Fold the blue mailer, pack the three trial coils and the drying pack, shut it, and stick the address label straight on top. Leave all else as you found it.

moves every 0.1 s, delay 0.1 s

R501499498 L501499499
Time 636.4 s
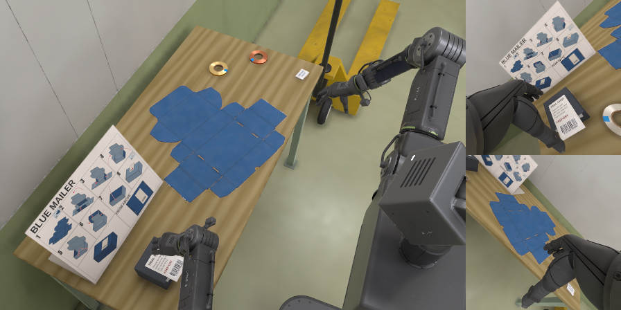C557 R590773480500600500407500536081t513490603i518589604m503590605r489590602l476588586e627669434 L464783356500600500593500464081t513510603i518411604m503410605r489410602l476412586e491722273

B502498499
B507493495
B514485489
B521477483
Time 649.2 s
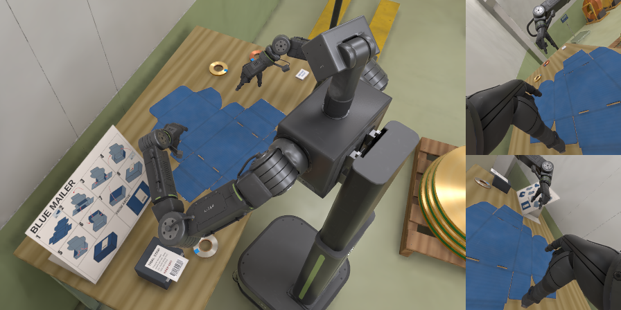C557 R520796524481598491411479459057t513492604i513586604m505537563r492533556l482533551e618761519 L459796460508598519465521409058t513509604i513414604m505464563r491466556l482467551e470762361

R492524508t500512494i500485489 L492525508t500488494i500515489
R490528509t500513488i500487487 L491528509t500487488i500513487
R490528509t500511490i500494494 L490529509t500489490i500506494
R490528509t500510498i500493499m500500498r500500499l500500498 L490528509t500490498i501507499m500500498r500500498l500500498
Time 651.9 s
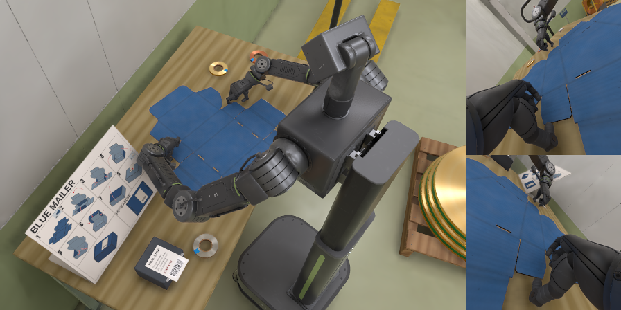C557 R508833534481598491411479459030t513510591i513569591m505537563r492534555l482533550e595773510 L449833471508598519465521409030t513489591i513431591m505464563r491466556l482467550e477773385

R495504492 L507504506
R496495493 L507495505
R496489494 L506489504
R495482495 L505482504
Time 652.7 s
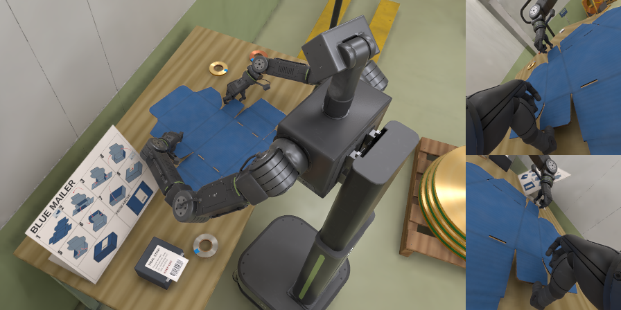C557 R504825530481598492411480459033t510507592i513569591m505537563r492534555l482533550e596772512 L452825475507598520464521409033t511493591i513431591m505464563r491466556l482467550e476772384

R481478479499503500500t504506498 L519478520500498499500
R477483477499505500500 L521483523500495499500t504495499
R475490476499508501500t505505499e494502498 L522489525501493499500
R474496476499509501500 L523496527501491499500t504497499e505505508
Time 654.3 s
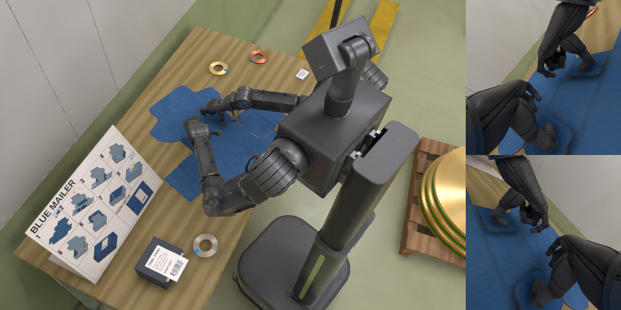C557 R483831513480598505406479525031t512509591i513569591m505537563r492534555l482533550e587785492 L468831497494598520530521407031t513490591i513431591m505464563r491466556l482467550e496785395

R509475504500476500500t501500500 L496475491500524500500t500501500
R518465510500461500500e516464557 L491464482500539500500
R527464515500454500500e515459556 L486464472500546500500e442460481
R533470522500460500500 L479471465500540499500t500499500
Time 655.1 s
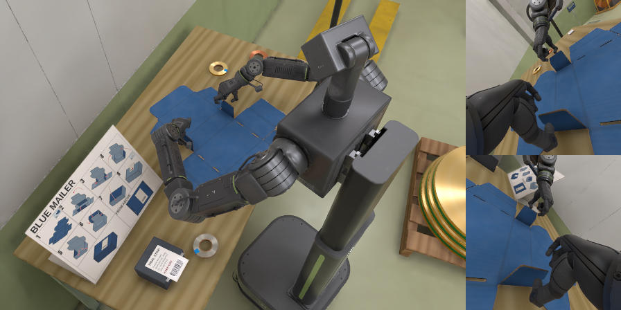C557 R501815523481598493409480463030t512510591i513569591m505537563r492534555l482533550e600769515 L459815478506598520468521408030t513490591i513431591m505464563r491466556l482467550e473769380

R563495505500491498500 L498495437498509500500
R565505502501492497500 L500505436497508501500
R564510502501493496500 L501510436496507501500
R562512502501493496500 L500513437496507501500
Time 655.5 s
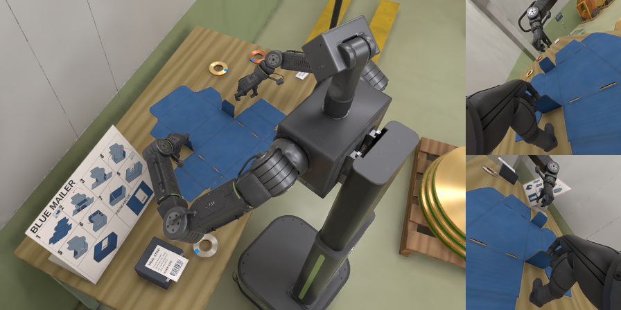C557 R522815525484598493413483454030t512510591i513569591m505537563r492534555l482533550e617764516 L459815457506598516459518410030t513490591i513431591m505464563r491466556l482467550e472766363

R559515503501493497500 L500515440497506501500
R549518506501495498500 L497518451498505500500
R537522508501497498500 L493522463498503500500
R525525511 L490525475499502500500
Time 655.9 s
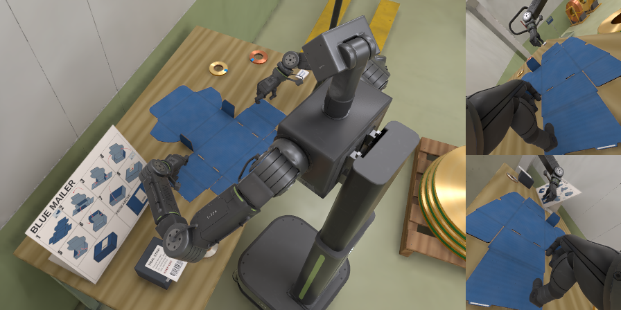C557 R540821527487599493415486449030t512510591i513569591m505537563r492534555l482533550e628761515 L458821440507599513454515413030t513490591i513431591m505464563r491466556l482467550e474763351

R517526511500499499500 L489526483
R510518508 L493518490
L497509495
hold
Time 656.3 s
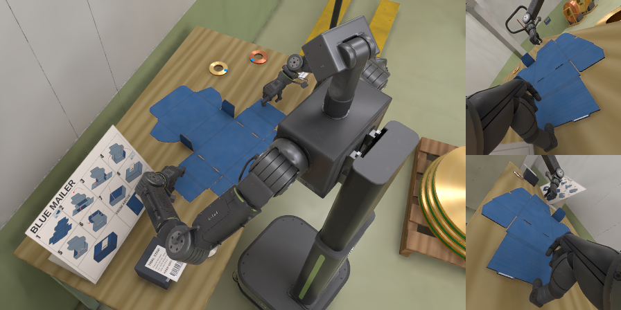C557 R544828530488599493416486448030t512510591i513569591m505537563r492534555l482533550e628762514 L455828435507599513453515413030t513490591i513431591m505464563r491466556l482467550e476765351

hold
hold
R500500500
hold
R500504500 L500504499
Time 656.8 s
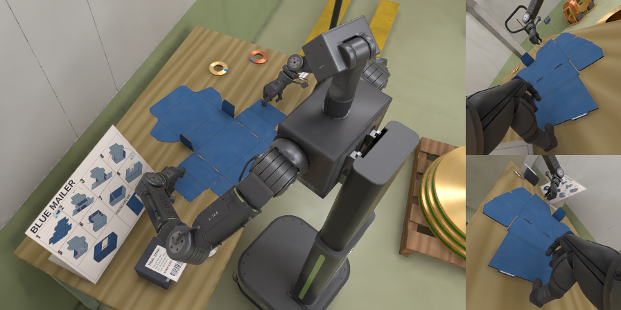C557 R544828530488599493416486448030t512510591i513569591m505537563r492534555l482533550e628762514 L455828435507599513453514413030t513490591i513431591m505464563r491466556l482467550e476765351

R501512501 L500511499
R500517501 L501517500
R499518499 L503517502
R497513497 L505512504
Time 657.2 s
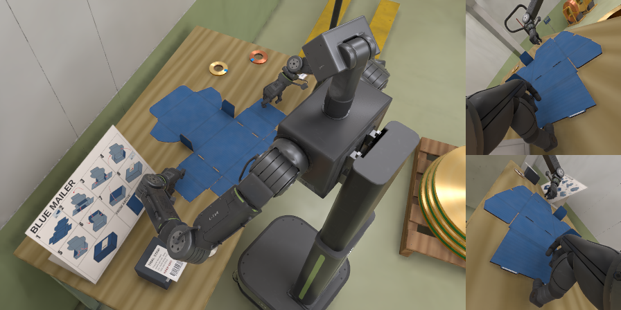C557 R544831530488599493416486448030t512510591i513569591m505537563r492534555l482533550e626764513 L455831435507599513453514413030t513490591i513431591m505464563r491466556l482467550e476766353

R495507493e495503500 L506506505
R495499493 L507499506
R496493493 L506494505e496496500
R496486496t501500500 L504487504e495493497
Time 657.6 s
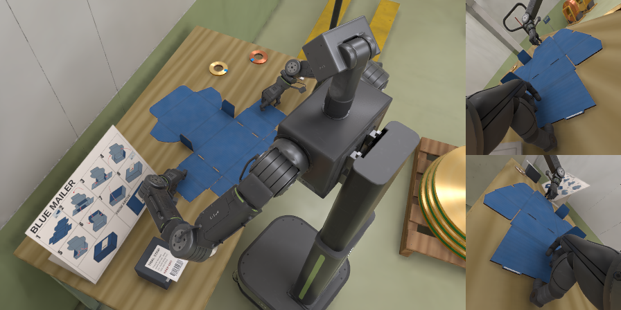C557 R543834529489599493416487448031t512510591i513569591m505537563r492534555l482533550e625765513 L456834437506599513453514413030t512490591i513431591m505464563r491466556l482467550e477768354

R495479495 L505479504500500500500
R494476492 L508475506t501498499
R492474489t502503499 L511474509
R489476486t502504499 L513476512t502496498
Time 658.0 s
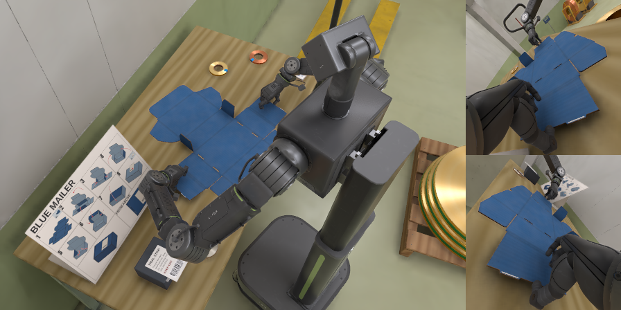C557 R541828528489599493416487448033t512507592i513569591m505537563r492534555l482533550e627762514 L458828438506599512453514413033t511493592i513431591m505464563r491466556l482467550e475764352

R486478484t502505498 L515478515
R484482482t503506498 L516482516t503494498
R484487482t503507498 L517486517
R489490487t503507498 L512490511t503494498
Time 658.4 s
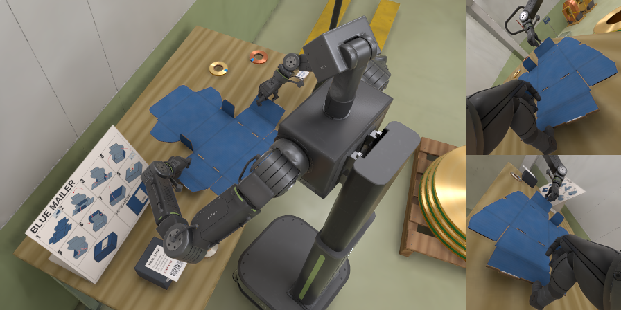C557 R538820524489599494416487448033t512507591i513569591m505537563r492534555l482533550e627760516 L461820442505599512453513413033t511493591i513431591m505464563r491466556l482467550e474763352

R497492496 L504492503
R508495493498502502500 L507495492501498498500t503497499
R520497477498504503500 L524497482503496498500t503499499
R529499458498506504500t499497501 L542498473504494499500t500502501
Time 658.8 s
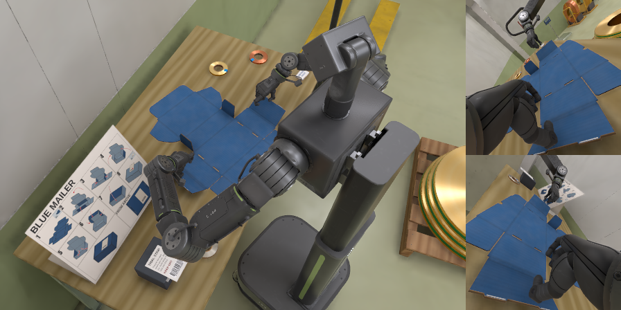C557 R537817521488599493415486449026t515514589i513569591m505537563r492534555l482533550e630758515 L463817443507599512454514412026t514486590i513431591m505464563r491466556l482467550e474761349

R533500447498507504500 L554500469505493499500t498504501
R531504448498507504500t498496501 L553504471504493498500
R525510453498506503500 L548510478503493497500
R516517464498504502500 L537517487502495498500
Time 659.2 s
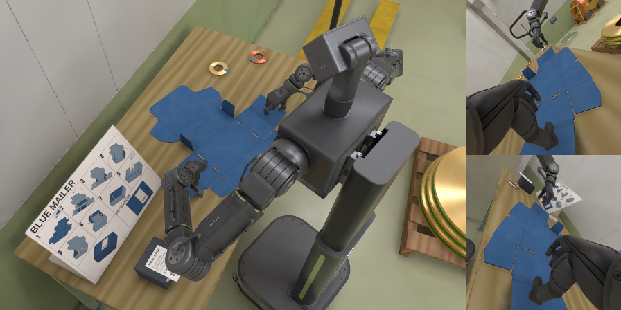C557 R547817505483598492412482456029t513511591i513569591m505537563r492534555l482533550e643751512 L481817433506598517461519410030t513490591i513431591m505464563r491466556l482467550e479755336

R506523476e503508492 L525523496
R500521487499501501500e497513494 L514521501
R498514494 L506514502
hold
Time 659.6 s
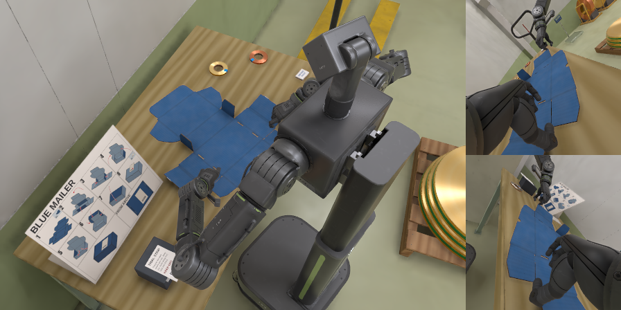C557 R550824497482598491411480459030t513510591i513569591m505537563r492534555l482533550e644753510 L489824432507598519464520409030t513490591i513431591m505464563r491466556l482467550e482758335

hold
hold
R500511499 L501511500501500500500
R499522498 L501522502
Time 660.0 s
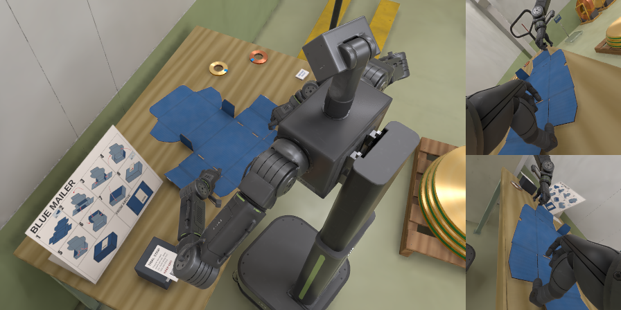C557 R549825497481598491411479459030t513510591i513569591m505537563r492534555l482533550e643755510 L489825432507598519464520409030t513490591i513431591m505464563r491466556l482467550e482759336

R498526497 L503526503
R497521495 L504521505500500500500
R495512494 L506512505
R494504493 L507504506
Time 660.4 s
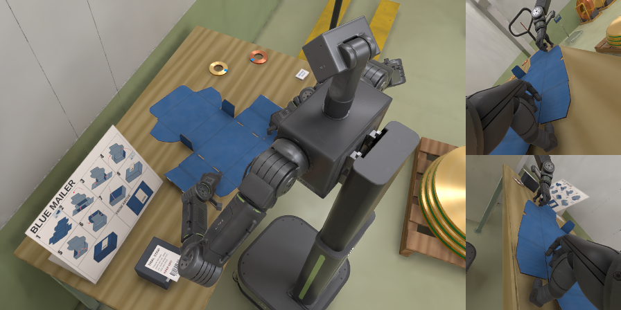C557 R548834495481598491411479459030t513510591i513569591m505537563r492534555l482533550e641761507 L490834434508598520464521409030t513490591i513431591m505464563r491466556l482467550e485765339

R495495494 L506495505
R496489495 L505490504
R496483495 L505483504
R495478493t502502500 L507479505
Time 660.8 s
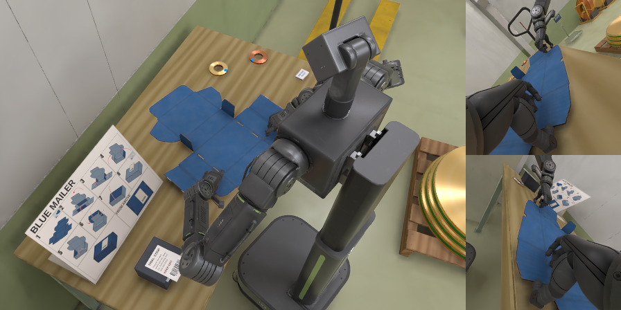C557 R547831494482598492411480459032t511508591i513569591m505537563r492534555l482533550e641761507 L491831435507598519464521409032t511492591i513431591m505464563r491466556l482467550e484765339

R492475490t502503499 L510475508t502498499
R489474487 L513474512t503496499
R484475483499501500500t504505498 L516475516500499499500
R481478480499503501500 L519478520501497499500t504494498
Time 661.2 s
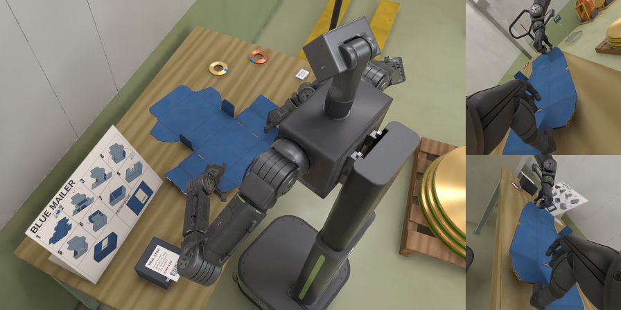C557 R544822491482598492411480459033t510507591i513569591m505537563r492534555l482533550e641759508 L494822438507598519464520409033t510493591i513431591m505464563r491466556l482467550e483764339

R478483477499506501500t505506498 L521483523501495499500t505494498
R476490476499508501500 L522489525501492499500
R475497476499510501500 L522497527501490499500t505497499
R475502477499511501500t503499500 L522502527501488499500
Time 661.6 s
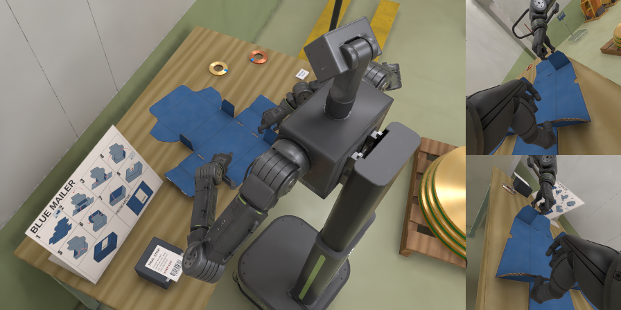C557 R537816484482598493408480465025t514515589i513569591m505537563r492534555l482533550e638766504 L501816446506598519471520406025t513485589i513431591m505464563r491466556l482467550e488771343

R475507479499516501500t502497501 L520508526501484500500t503503501
R476512481500522501500t501495501 L518513525501478500500t501505501
R477517484500529501500t500495501 L515517523501471500500t500504501
R481522487500533501500 L513521519501467500500t499503501
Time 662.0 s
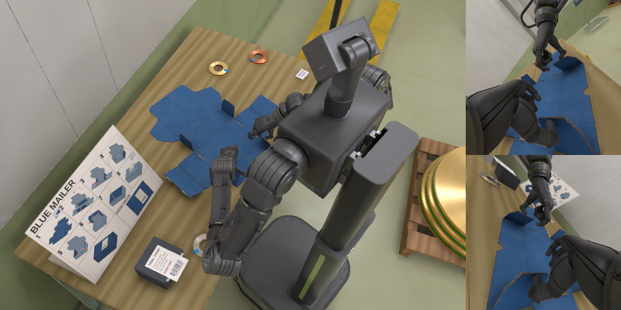C557 R529819478480598496404480482028t515512590i513569591m505537563r492534555l482533550e634777494 L506819454503598520488520403028t516488590i513431591m505464563r491466556l482467550e498780348

R487525491500533501500t499497500 L509525513501468500500t498503500
R492527495501529500500t499498500 L505526508500471501500t498502500
R496524498501521500500t498498500 L501523505500479501500
R498520499501514500500 L500519502500486501500t499501500
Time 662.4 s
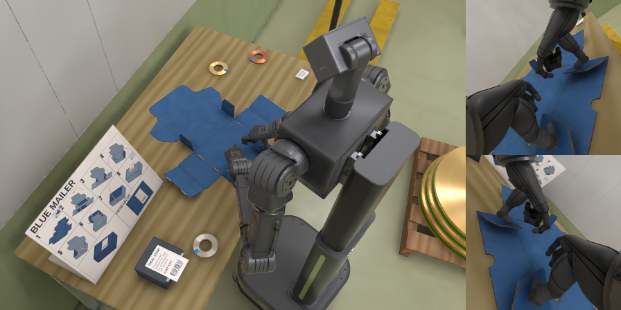C557 R524829475480598504404479520031t514509591i513569591m505537563r492534555l482533550e629789463 L509828459495598520526521406031t514491591i513431591m505464563r491466556l482467550e528790354

R499513500t499500500 L500513501
R500505500501501500500t499500500 L500506500500499501500t499500500
R503489501500489500500 L499489496500511500500
R508475505500475500500 L495475492500524500500
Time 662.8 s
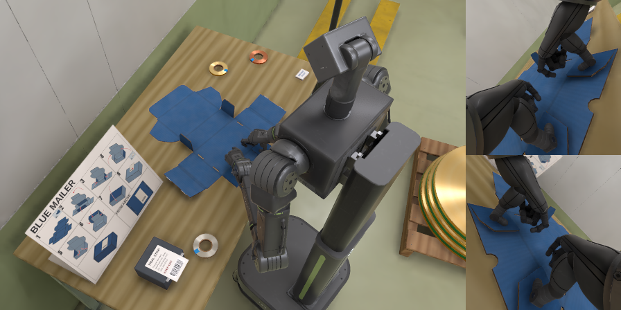C557 R524831475480598505405479523031t512509591i513569591m505537563r492534555l482533550e629789460 L509830459494598520528521406030t513490591i513431591m505464563r491466556l482467550e530790355

R516465510500461500500t500500499 L491465483500539500500
R526465515500454500500 L486465474500546500500
R533473522500460499500t500501500 L479473466500541500500
R536480528499471499500 L474480462499530499500t500499500
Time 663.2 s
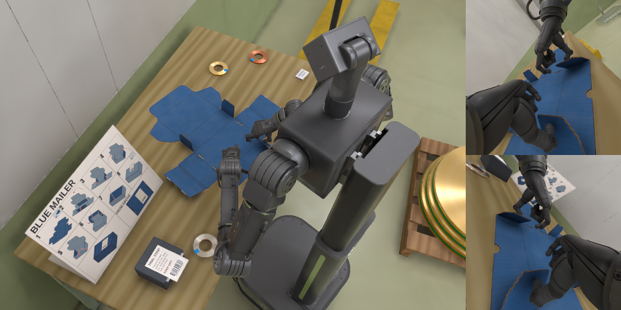C557 R531820479480598496405479477030t512510591i513569591m505537563r492534555l482533550e635775496 L505820452503598521483521404031t513491591i513431591m505464563r491466556l482467550e496778347

R536476530500479500500e518436554 L471476462499521499500
R533468528503482501500e518438541 L473468466498517500500
R523460518508481502500 L482460477496519501500
R512460508512481502500 L492460489494520502500
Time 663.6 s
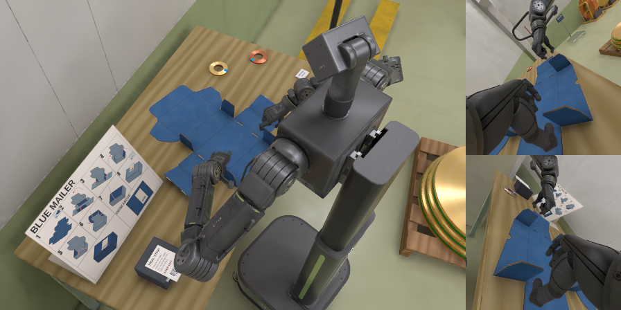C557 R542810489480598495413480455030t512510591i513569591m505537563r492534555l482533550e641754512 L496810441507598518461519410030t513490591i513431591m505464563r491466556l482467550e479760340

R504471501510485502500 L498470497495516502500
R501485499506492501500
hold
hold
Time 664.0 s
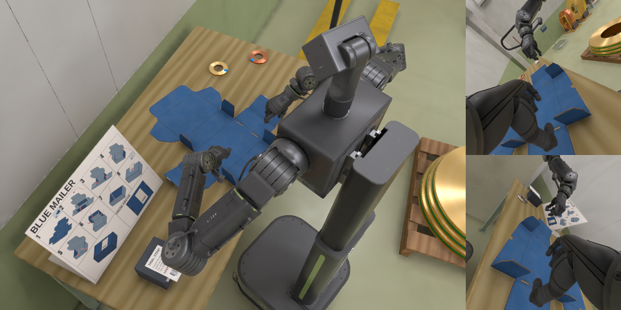C557 R542803489479598501420483443030t512510591i513569591m505537563r492534555l482533550e641749515 L496803440507599512449514415030t513490591i513431591m505464563r491466556l482467550e474756342

hold
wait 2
R500500500
R499500500 L500500500
hold
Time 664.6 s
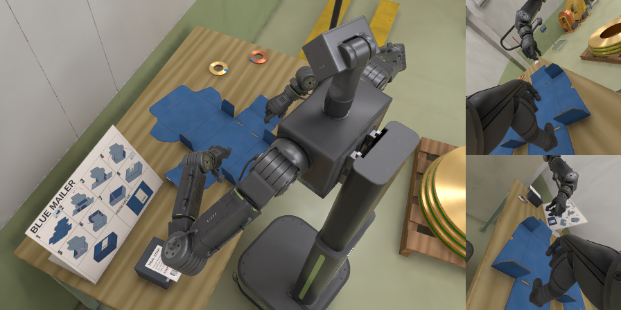C557 R542803489479598501420483443030t512510591i513569591m505537563r492534555l482533550e641749515 L496803440507599512449514415030t513490591i513431591m505464563r491466556l482467550e474756343

hold
hold
L501500499
Lt501504503i499495502m500499503r500500501
Lt502514508i500481504m499491518r500499513l500501504
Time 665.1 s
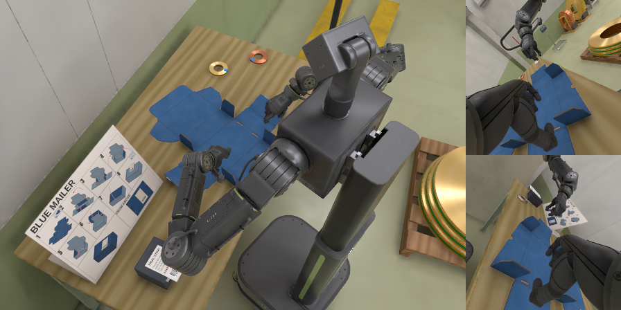C557 R542803489479598501420483443030t512510591i513569591m505537563r492534555l482533550e640750515 L496803440507599512449514415031t513490592i513430592m505463563r491466556l482467550e474757343

Lt501526508i503468501m498462534r498479536l499495524
Lt500533499i504469497m498434526r497441537l495467537
Lt499528491i504480495m499436508r498427517l491433519
Lt499516490i503489496r500444497l491436498
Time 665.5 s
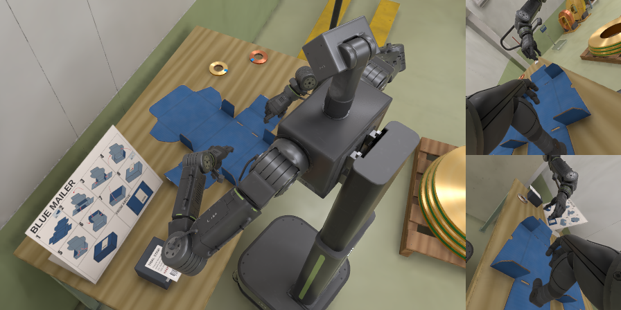C557 R542803489479598501420483443030t512510591i513569591m505537563r492534555l482533550e640750515 L496803440507599512449514415081t514525596i516395592m503404597r489416598l476436589e474757343

Lr501479493l496460483
Lt499502497r501491495l501487489
Lm500498499l502495494
Rt501497503i500506502m500501503r500500501
